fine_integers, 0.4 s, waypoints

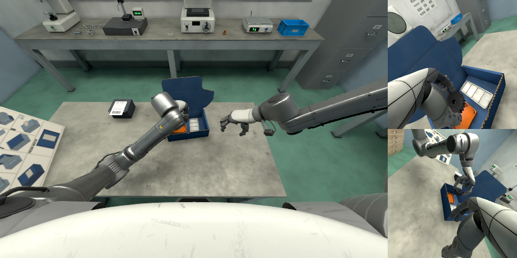R 461 -185 156, 1 0 -100, 43 90 0, 69, tips 12 8 134, 26 94 136, 7 93 135, -11 44 71. L 566 60 122, -1 0 -100, -95 32 1, 48, tips 13 -17 134, 26 -81 135, 7 -82 136, -11 -46 60. Base. Head 0 56. Camera 126 -1 676, 56 0 -83, 0 -100 0
46087,-18487,15618,6959,30553,28,6892,1164,833,13419,2594,9377,13591,691,9315,13527,-1073,4367,7107,56570,6025,12151,18304,-25475,-67,4787,1318,-1745,13357,2573,-8108,13526,661,-8197,13557,-1069,-4648,6035,0,0,0,6,9776

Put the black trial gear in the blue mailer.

46087,-18487,15618,6958,30549,48,6933,1155,840,13418,2592,9393,13590,689,9330,13529,-1071,4367,7116,57973,-374,12151,18464,-25444,-27,3333,1373,-2993,13287,2544,-7413,13461,654,-7611,13437,-1067,-4587,6045,0,-38,-2,3,9775
